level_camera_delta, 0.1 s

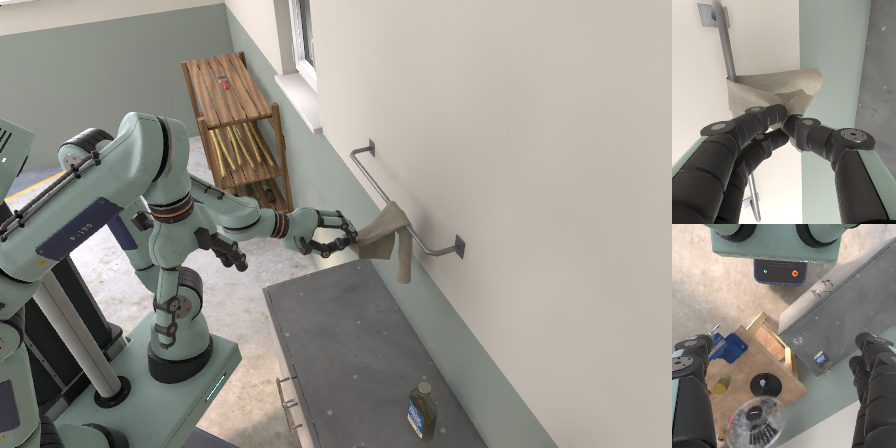R -255 568 529, 0 100 0, 42 0 91, 152, tips 0 -92 177, 15 90 178, -15 90 178. L -12 745 867, 82 49 30, -46 87 -17, 0, tips 0 10 176, 15 -5 178, -15 -5 178. Camera 2023, -4 63 78, 100 6 0

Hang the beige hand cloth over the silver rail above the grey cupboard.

R501500500 L517548507498500507500t500471484i500523488m500523488
